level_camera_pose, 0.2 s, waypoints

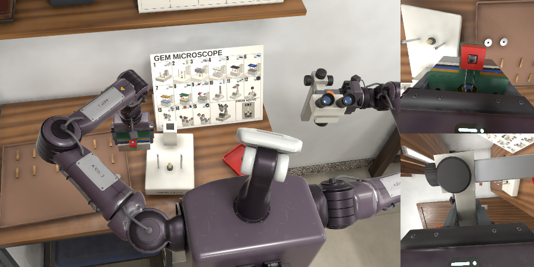R 416 1058 928, -100 0 -2, 0 100 0, 30. L -166 1227 867, 0 100 1, -100 0 -10, 104. Base. Camera 1404, 4 81 59, 100 -4 0
R604765482400500498500600500030 L459807467500600501400500490104 B500500500

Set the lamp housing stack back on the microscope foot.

R604764482400500498500600500000 L471806464500600500400500493094
